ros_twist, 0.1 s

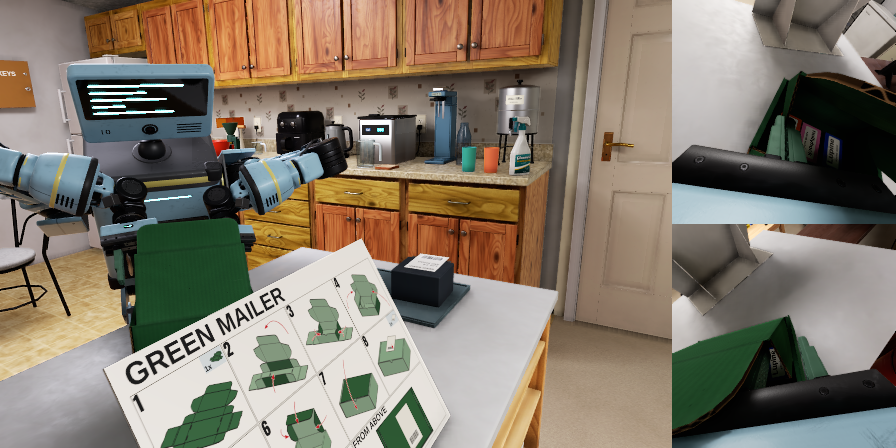R 548 -74 150, 78 -2 -62, -8 -99 -7, 40. L 545 129 119, 81 -2 -58, 11 -98 17, 2. Base. Camera 1512 -38 469, -89 37 -25, 39 92 -3

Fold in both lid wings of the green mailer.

right_twist: {linear: {x: -0.117, y: -0.002, z: 0.081}, angular: {x: -0.10, y: 0.11, z: 0.22}}
right_gripper: {position: 0.040}
left_twist: {linear: {x: 0.000, y: 0.000, z: 0.000}, angular: {x: 0.00, y: 0.00, z: 0.00}}
left_gripper: {position: 0.000}
cmd_vel: {linear: {x: 0.000, y: 0.000}, angular: {z: 0.00}}
